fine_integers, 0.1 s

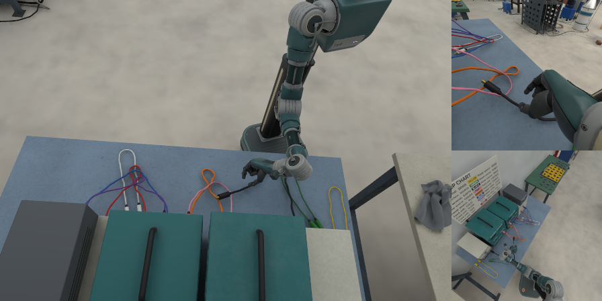R 428 -462 78, 16 -47 -87, -95 -31 -1, 12, tips 15 28 124, 15 66 126, 6 44 75, -10 40 66, -21 39 60. Base. Camera 801 -760 1108, -44 22 -87, 31 95 8
42802,-46214,7773,22454,-16386,6037,1154,1464,2841,12417,1507,6612,12587,646,4377,7457,-970,3985,6578,-2140,3917,5994,0,0,0

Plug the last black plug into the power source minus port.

43111,-47318,6087,22460,-16387,6035,1176,1456,2854,12416,1550,6584,12511,642,4371,7459,-977,4024,6589,-2119,3920,6006,6,-21,0
